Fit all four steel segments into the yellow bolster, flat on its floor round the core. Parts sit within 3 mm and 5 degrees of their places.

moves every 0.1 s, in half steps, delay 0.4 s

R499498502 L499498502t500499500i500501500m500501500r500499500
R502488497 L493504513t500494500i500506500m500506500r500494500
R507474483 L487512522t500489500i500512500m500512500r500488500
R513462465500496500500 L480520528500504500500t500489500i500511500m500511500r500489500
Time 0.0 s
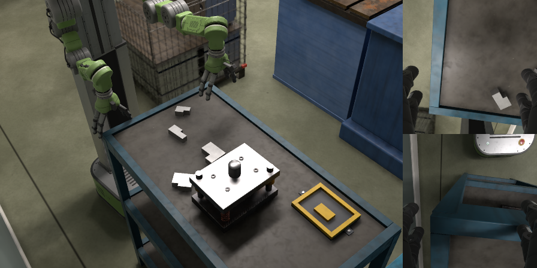C543 R393789582500600500571500570126t518426647i518574647m482574647r482426647e356753644 L500758596500600500429500430126t518574647i518426647m482426647r482574647e460713660

R520450451500488500500 L478526531500512500500t500491500i500511500m500511500r500489500
R523448443498482499500 L478528531500520500500t500494500i500511500m500511500r500489500
R522452445498480499500 L477530533500526500500t500495500i500511500m500511500r500489500
R517462456498484499500 L476530534500530500500t500495500i500511500m500511500r500489500
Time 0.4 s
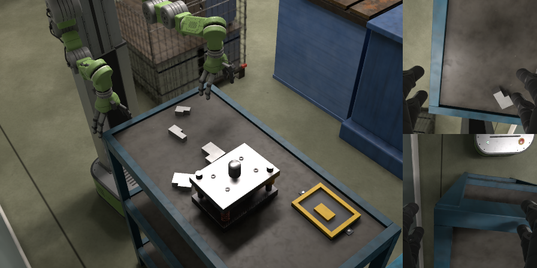C543 R394785579500600501571500570126t518426647i518574647m482574647r482426647e357751642 L499760599500600500429500430113t518565647i518436647m482436647r482564647e459714662

R512472469497490500500 L476528534502532501500t500493500i500511500m500511500r500489500
R506482485497494500500 L480526532502526501500t500492500i500511500m500511500r500489500
L485522524500518500500t500491500i500504500m500504500r500496500
L491514513500510500500t500491500i500505500m500505500r500495500
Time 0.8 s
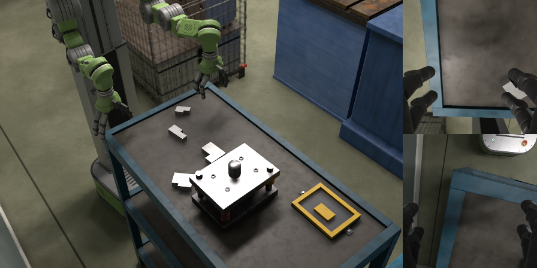C543 R399775567500600501561499579126t518426647i518574647m482574647r482426647e363741631 L494767605500600499418500442091t518556647i518449647m482449647r482551647e454721669

R500500503 Lt500491500
Lt500500499i500507499m500507499r500493499
Lt500486498i500525495m500525495r500475495
Lt500497500i500503500m500503500r500497500
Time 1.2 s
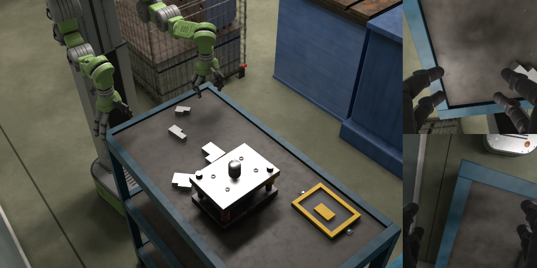C543 R400772563500600500558500581126t518426647i518574647m482574647r482426647e366737626 L490772610500600500410500457071t518546647i518459647m482459647r482541647e450725675

L499498504i500493501m500493501r500507501
hold
R497496505
hold
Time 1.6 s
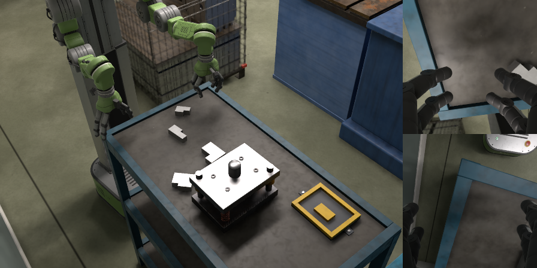C543 R401772563500600500558500581126t518426647i518574647m482574647r482426647e366738626 L490773610500600500409500458044t518535646i518474645m482474645r482526645e450725675

hold
hold
B500501499
B500504496
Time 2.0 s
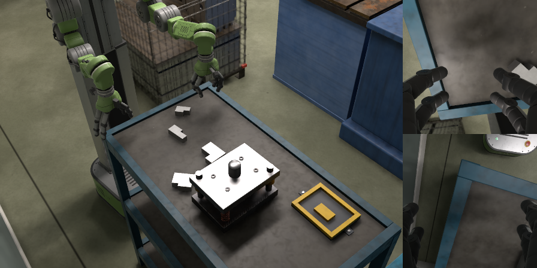C543 R400772563500600500558500581126t518426647i518574647m482574647r482426647e366738627 L490772610500600500409500458058t518538647i518463647m482463647r482537647e450725675

B499508491
R501498506 B499512486
B499516481
B499520477
B498524473
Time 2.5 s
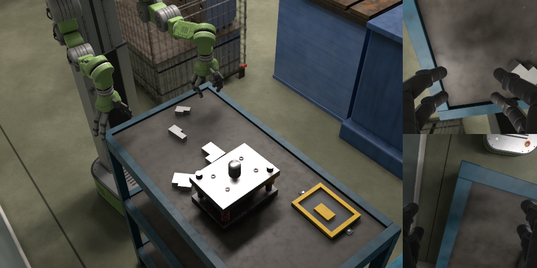C543 R400772564500600500559500581126t518426647i518574647m482574647r482426647e366738627 L490772610500600500409500459058t518538647i518463647m482463647r482537647e450725675

B498528469
B498532464
B498535460
B498538456
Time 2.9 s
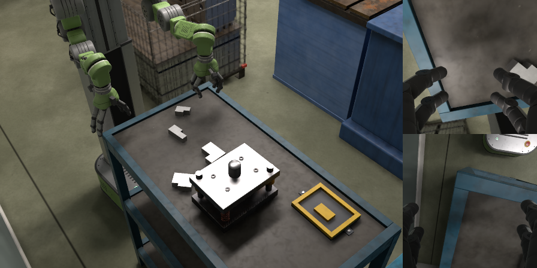C543 R397772568500600500564500577126t518426647i518574647m482574647r482426647e366738633 L489772609500600500407500464058t518538647i518463647m482463647r482537647e454725676

B499542452
B499546449
B498549445
B498551442
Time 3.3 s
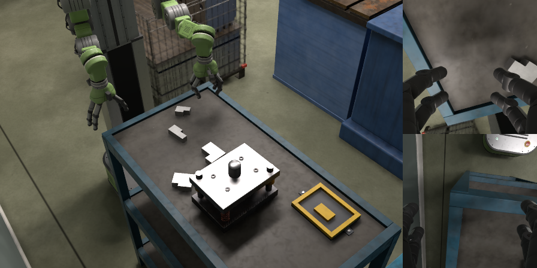C543 R392772577500600500572500569126t518426647i518574647m482574647r482426647e369738644 L489772607500600500403500475058t518538647i518463647m482463647r482537647e460725678

B498554439
B498557436
B498559432
B499561430
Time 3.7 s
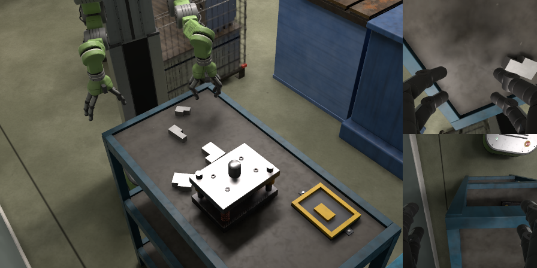C543 R388772590500600500582500557126t518426647i518574647m482574647r482426647e375738659 L488772605500600500400500490058t518538647i518463647m482463647r482537647e470725679

B499564428
B499566425
B499568423
B499568422
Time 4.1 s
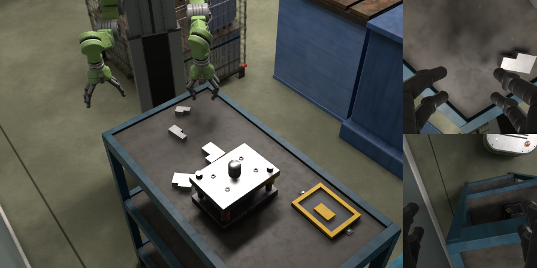C543 R384772607500600500592500540126t518426647i518574647m482574647r482426647e385738677 L485772602500600500401500510058t518538647i518463647m482463647r482537647e483725678

B499570421
B499571419
B499572418
B499572418
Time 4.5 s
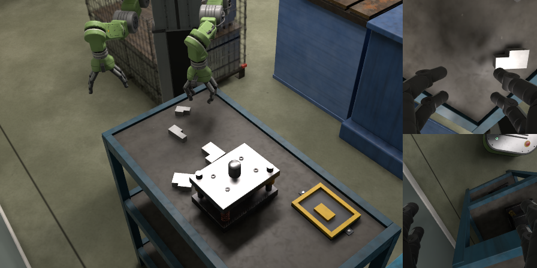C543 R386772627500600500598500518126t518426647i518574647m482574647r482426647e402738694 L483772599500600500405500532058t518538647i518463647m482463647r482537647e497725674

B499573418
B499573417
B499573417
B499573417
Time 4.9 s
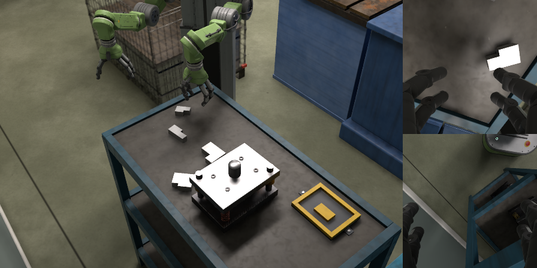C543 R391772648500600500600500494126t518426647i518574647m482574647r482426647e423738709 L479772597500600500416500554058t518538647i518463647m482463647r482537647e510725666

B499572419
B499571419
B499570420
B499569421
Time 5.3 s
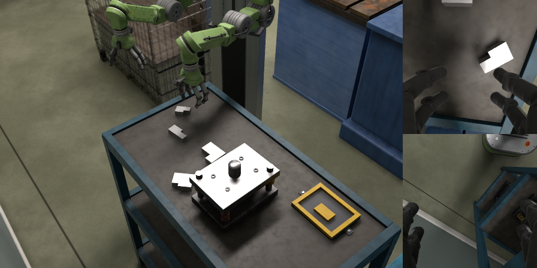C543 R403772667500600500595500470126t518426647i518574647m482574647r482426647e448738718 L475772596500600500432500573058t518538647i518463647m482463647r482537647e522725655

B499568423
B499567424
B499565427
B499562429
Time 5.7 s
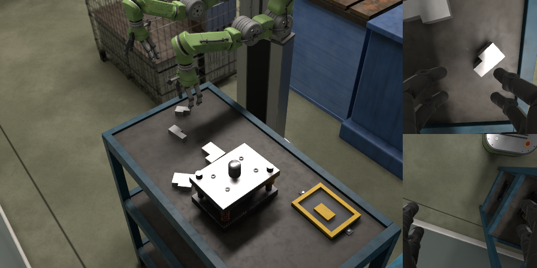C543 R417772682500600500585500448126t518426647i518574647m482574647r482426647e474738721 L471772596500600500452500587058t518538647i518463647m482463647r482537647e531725641

B498560432
B498558434
B498555437
B499552440
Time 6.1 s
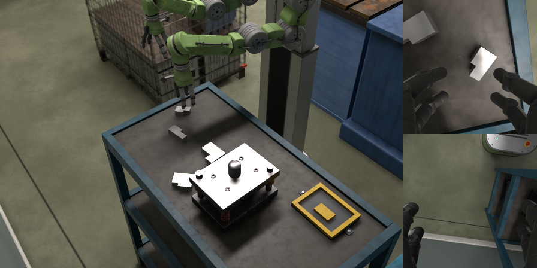C543 R434772692500600500571500430126t518426647i518574647m482574647r482426647e499738717 L467772596500600500472500596058t518538647i518463647m482463647r482537647e536725627

B498550444
B498546448
B498543451
B499540454
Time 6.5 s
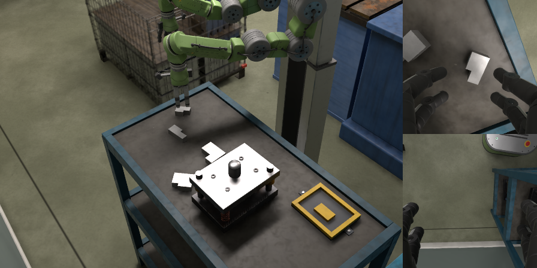C543 R450772698500600500556500417126t518426647i518574647m482574647r482426647e519738710 L463772598500600500492500600058t518538647i518463647m482463647r482537647e537725614

B498537458
B498533463
B498529467
B499525471
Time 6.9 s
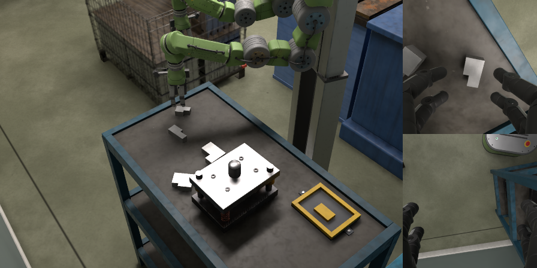C543 R463772700500600500543501410126t518426647i518574647m482574647r482426647e534738701 L461772599500600500507500600058t518538647i518463647m482463647r482537647e537725604

B499522475
B499518480
B499514484
B499509489
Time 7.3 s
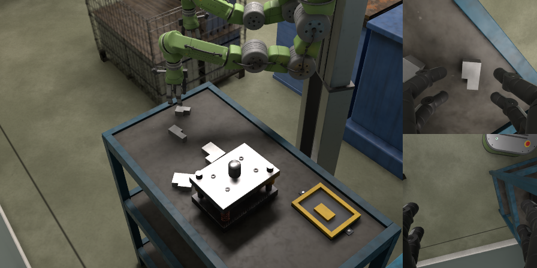C543 R473772700500600501533501405126t518426647i518574647m482574647r482426647e544738693 L459772600500600500518500598058t518538647i518463647m482463647r482537647e535725597

B499506493
hold
hold
hold
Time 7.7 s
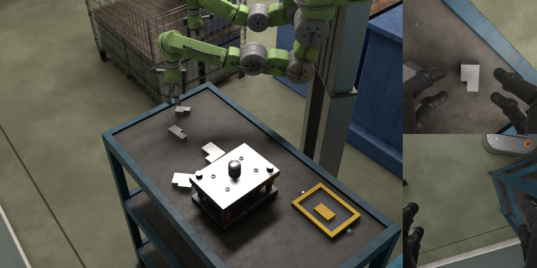C543 R478772700500600501527501404126t518426647i518574647m482574647r482426647e548738689 L458772601500600500524500597058t518538647i518463647m482463647r482537647e534725592

hold
hold
hold
E504500
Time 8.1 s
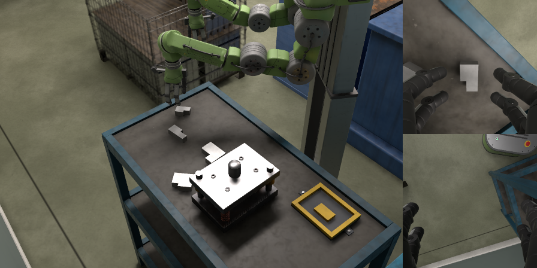C543 R479772701500600500526500404126t518426647i518574647m482574647r482426647e550738688 L459772601500600500524500597058t518538647i518463647m482463647r482537647e534725592

E520498
E549494
E582490
E613486
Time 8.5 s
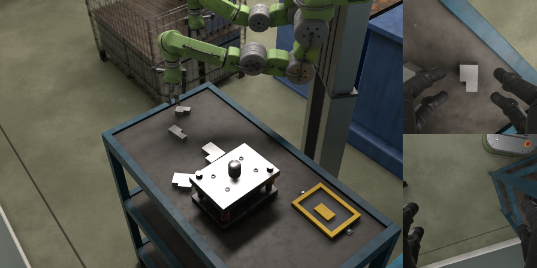C543 R478772701500600500526500404126t518426647i518574647m482574647r482426647e549738688 L458772602500600500524500597058t518538647i518463647m482463647r482537647e534725592

E634483
E645482
E643482
E629484
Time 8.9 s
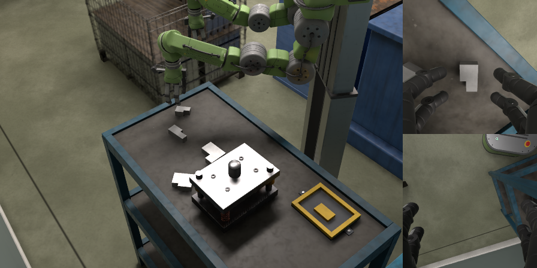C543 R478772701500600500526500404126t518426647i518574647m482574647r482426647e549738688 L459772602500600500524500597058t518538647i518463647m482463647r482537647e534725592

E603487
E568492
hold
hold
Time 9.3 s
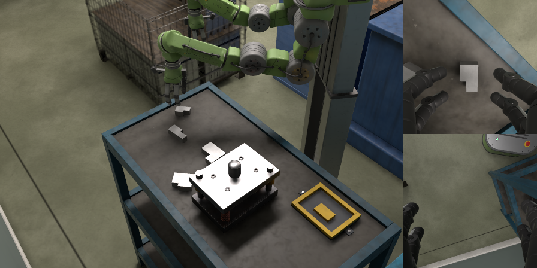C543 R478772701500600500526500404126t518426647i518574647m482574647r482426647e550738688 L459772601500600500524500597058t518538647i518463647m482463647r482537647e534725592

hold
hold
hold
hold
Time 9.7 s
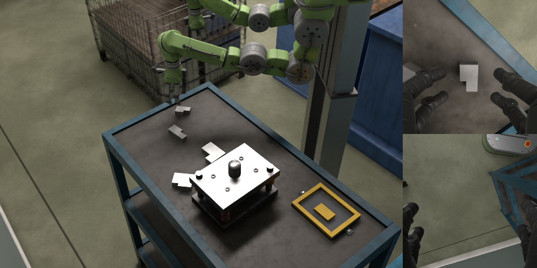C543 R478772701500600500526500404126t518426647i518574647m482574647r482426647e549738688 L459772602500600500524500597058t518538647i518463647m482463647r482537647e534725592

hold
L514500497
L524504494500498500500
L524514494
L520520496500498500500
L514522497500498500500
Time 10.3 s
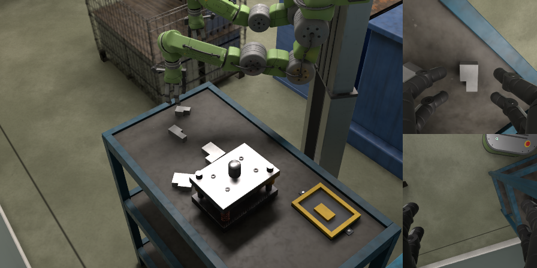C543 R478772701500600500526500404126t518426647i518574647m482574647r482426647e549738688 L459772601500600500524500597058t518538647i518463647m482463647r482537647e534725592

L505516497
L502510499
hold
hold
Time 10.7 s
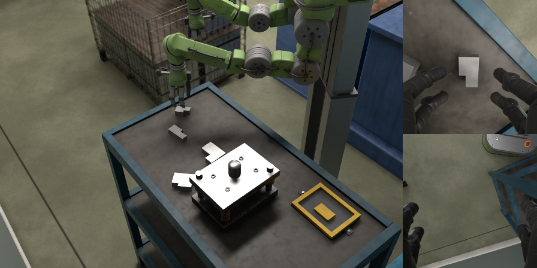C543 R479772701500600500526500404126t518426647i518574647m482574647r482426647e550738688 L463776601500600500523500597058t518538647i518463647m482463647r482537647e538728591

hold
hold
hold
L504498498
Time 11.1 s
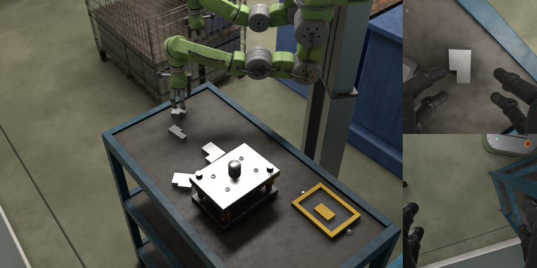C543 R478772701500600500526500404126t518426647i518574647m482574647r482426647e549738688 L463778600500600500523500597058t518538647i518463647m482463647r482537647e539730591

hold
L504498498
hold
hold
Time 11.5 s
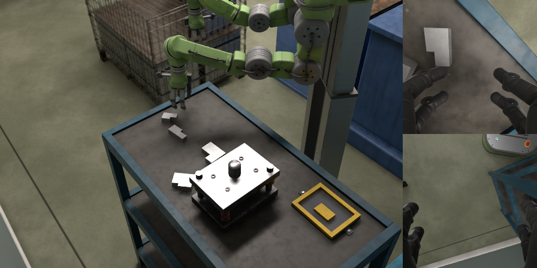C543 R479772701500600500526500404126t518426647i518574647m482574647r482426647e549738688 L463778600500600500523500597058t518538647i518463647m482463647r482537647e539730591

L491494491
L476490481
L463488470
L453486464
L453490464
L463498470
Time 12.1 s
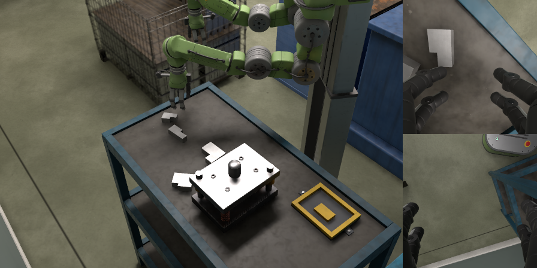C543 R479772701500600500526500404126t518426647i518574647m482574647r482426647e549738688 L462777599500600500523500597058t518538647i518463647m482463647r482537647e538729591

L479510482
L493516492
L501512497
hold
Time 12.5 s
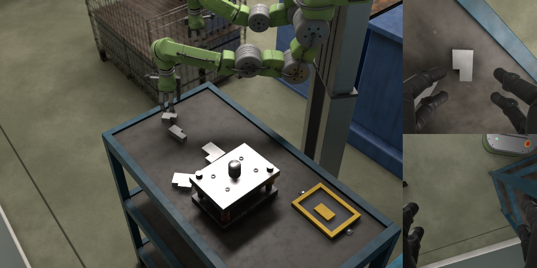C543 R478772701500600500526500404126t518426647i518574647m482574647r482426647e549738688 L452775592501600500523500597058t518538647i518463647m482463647r482537647e529725589

hold
hold
L502516499t500497500i500503500m500503500r500497500
L502532499t500495500i500505500m500505500r500495500
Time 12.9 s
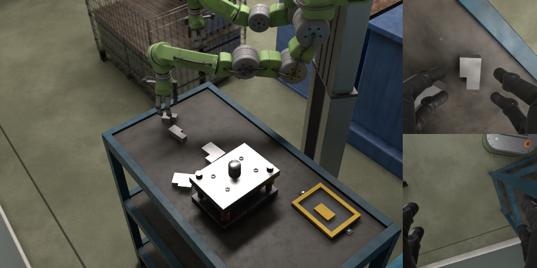C543 R479772701500600500526500404126t518426647i518574647m482574647r482426647e550738688 L450778590500600500523500597058t518538647i518463647m482463647r482537647e526726588

L502538499t500495500i500505500m500505500r500495500
L502536499t500495500i500505500m500505500r500495500
L503528501t500495500i500505500m500505500r500495500
L504520500t500495500i500505500m500505500r500495500
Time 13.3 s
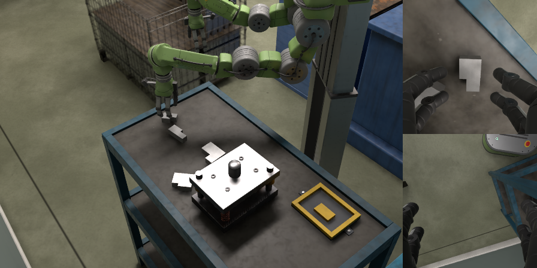C543 R478772701500600500526500404126t518426647i518574647m482574647r482426647e550738688 L450780590500600500523500597056t518536647i518464647m482464647r482536647e527726588

Lt500494500i500505500m500505500r500495500
L502502499t500495500i500505500m500505500r500495500
Lt500495500i500505500m500505500r500495500
L502500499502502499500t500494500i500505500m500505500r500495500
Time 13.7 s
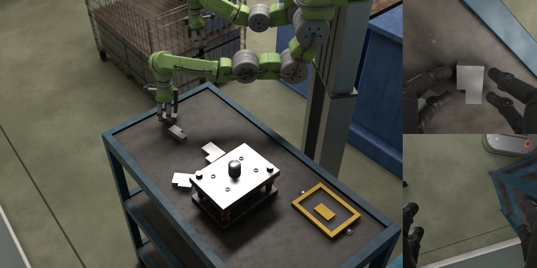C543 R478772701500600500526500404126t518426647i518574647m482574647r482426647e550738688 L450787591500600500523500597043t518529647i518470647m482470647r482530647e527730588

Lt500500499i500502500m500505500r500495500
L504498498500500500500i500501500m500505500r500499500
Lm500505500r500501500
L502498499m500505500
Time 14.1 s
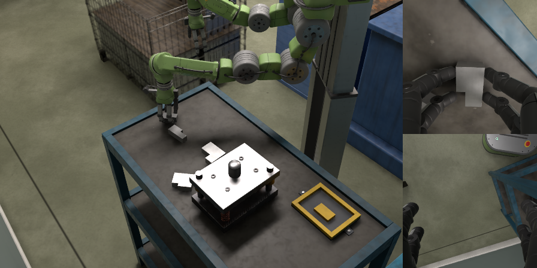C543 R479772701500600500526500404126t518426647i518574647m482574647r482426647e550738688 L450788591500600500523500597032t518524647i518475647m482476647r482524647e527731588

Lt500501501m500505500
Lm500505500
Lm500505500
Lm500505500
